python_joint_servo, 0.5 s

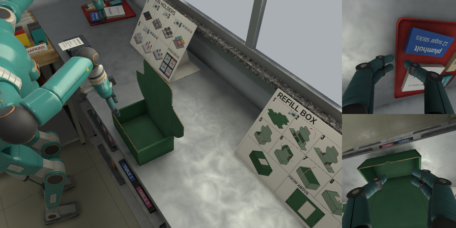R joints 151 107 -114 132 98 -78 -38, 417 -319 181, 23 1 -97, 0 100 1, 52, tips 0 -35 145, 12 35 146, -12 34 147. L joints 92 88 -81 62 93 -68 -90, 567 619 40, 14 21 -97, -4 98 20, 20, tips 0 19 145, 12 -19 146, -12 -19 146. Torso joints 388. Base. Camera 318 -1120 948, 26 65 -72, 93 -38 0
right.servo_j([2.637, 1.867, -1.987, 2.304, 1.710, -1.367, -0.659])
right.gripper.move(0.052)
right.move_thumb(0.000, -0.035, 0.145)
right.move_index(0.012, 0.035, 0.146)
right.move_middle(-0.012, 0.034, 0.147)
left.servo_j([1.598, 1.530, -1.405, 1.089, 1.619, -1.178, -1.562])
left.gripper.move(0.020)
left.move_thumb(0.000, 0.019, 0.145)
left.move_index(0.012, -0.019, 0.146)
left.move_middle(-0.012, -0.019, 0.146)
torso.move(0.388)
base.move(0.000, 0.000, 0.000)

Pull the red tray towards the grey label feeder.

right.servo_j([2.637, 1.867, -1.988, 2.304, 1.710, -1.367, -0.658])
right.gripper.move(0.053)
right.move_index(0.012, 0.035, 0.147)
right.move_middle(-0.012, 0.034, 0.146)
left.servo_j([1.565, 1.504, -1.406, 1.069, 1.619, -1.151, -1.563])
left.move_thumb(0.000, 0.017, 0.146)
left.move_index(0.012, -0.016, 0.147)
left.move_middle(-0.012, -0.016, 0.146)
